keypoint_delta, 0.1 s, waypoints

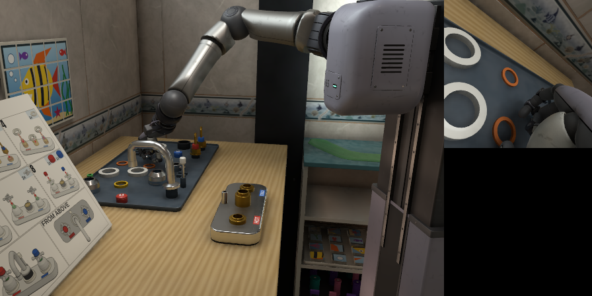R -200 376 1099, 0 100 0, -73 0 68, 21, tips 14 16 91, 14 63 91, 5 37 62, -8 34 55. Base. Camera 396, 0 29 96, 100 -1 0

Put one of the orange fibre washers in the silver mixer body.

R500514500503500497497500503t500500500i499500500m500500500r500500500 B500500500
